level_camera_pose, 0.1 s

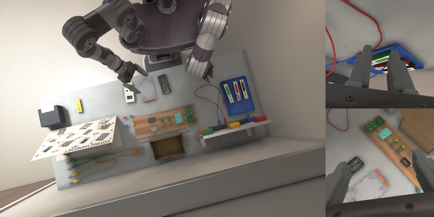R -98 1108 225, 66 63 -41, -35 -23 -91, 94. L 296 1314 295, 46 82 -34, 59 0 81, 26. Base. Camera 1396, 1 100 9, 100 -1 0
R475777306566563459465477409094 L574828324546582466559500581026 B500500500

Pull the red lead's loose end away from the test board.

L578833320546582466559500581023
